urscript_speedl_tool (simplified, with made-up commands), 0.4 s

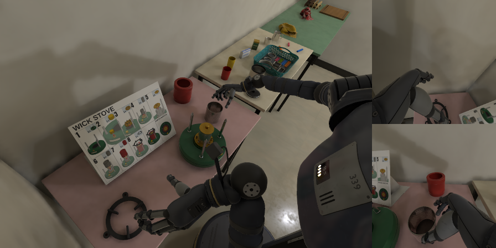R 264 744 792, -47 77 -44, -69 0 72, 66, tips 15 -1 126, 17 95 127, 4 66 118, -12 53 109, -21 40 88. L -25 486 166, -64 64 42, 54 0 84, 96, tips 15 12 123, 21 -106 124, 4 -106 125, -13 -107 122, -28 -104 102. Camera 1621, 7 77 63, 100 -10 0

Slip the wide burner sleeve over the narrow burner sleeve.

right: speedl(in_tool([-0.001, 0.000, 0.000, 0.00, 0.00, 0.00]), a=5)
right: rq_move(0)
right: set_thumb([0.000, -0.005, -0.001])
right: set_index([0.006, 0.010, -0.003])
right: set_middle([0.003, 0.037, 0.002])
right: set_ring([0.001, 0.065, 0.003])
right: set_little([-0.011, 0.102, -0.001])
left: speedl(in_tool([0.000, 0.000, 0.000, 0.00, 0.00, 0.00]), a=5)
left: rq_move(0)
left: set_thumb([0.000, 0.000, 0.000])
left: set_index([0.000, 0.000, 0.000])
left: set_middle([0.000, 0.000, 0.000])
left: set_ring([0.000, 0.000, 0.000])
left: set_little([0.000, 0.000, 0.000])
